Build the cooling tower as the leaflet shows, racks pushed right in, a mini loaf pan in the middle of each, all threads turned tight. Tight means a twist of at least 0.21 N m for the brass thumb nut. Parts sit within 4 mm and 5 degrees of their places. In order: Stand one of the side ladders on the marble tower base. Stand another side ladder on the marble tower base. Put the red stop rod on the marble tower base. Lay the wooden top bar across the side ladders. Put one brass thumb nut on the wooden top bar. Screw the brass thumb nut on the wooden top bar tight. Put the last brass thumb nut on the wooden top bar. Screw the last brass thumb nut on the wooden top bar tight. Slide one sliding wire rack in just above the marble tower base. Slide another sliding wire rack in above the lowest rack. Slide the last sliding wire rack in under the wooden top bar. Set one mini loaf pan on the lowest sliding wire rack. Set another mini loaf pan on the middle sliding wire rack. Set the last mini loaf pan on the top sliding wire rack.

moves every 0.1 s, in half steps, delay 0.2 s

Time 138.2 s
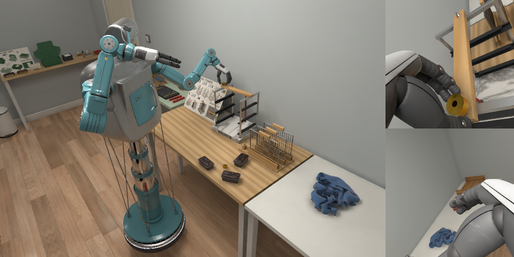C532 R469581511564549559568499427096t515488623i521606624m504606625e397619467 L540687700500600500409500541033t516481625i524433626m507432625e475672670

L500500500500406500500
L500498498500390500500
L500498498500400500500t500495500i500505500m500504500
L500498500500442498500t500494500i500506500m500505500
L500500500502480500500t500494500i500506500m500505500
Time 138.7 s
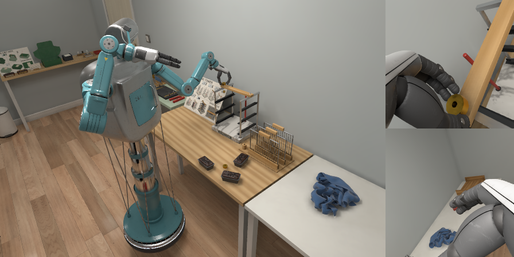C532 R469581511564549559568499427096t515488623i521606624m504606625e397619467 L540687700500600500401500485032t515477625i524430626m507430625e473676658

Lt500500499m500505500
L502500500i499501500m500505500
L502500500500500500500m500506499
Lt501486497i499507498m499504498
Lt503471491i498514495m499510495
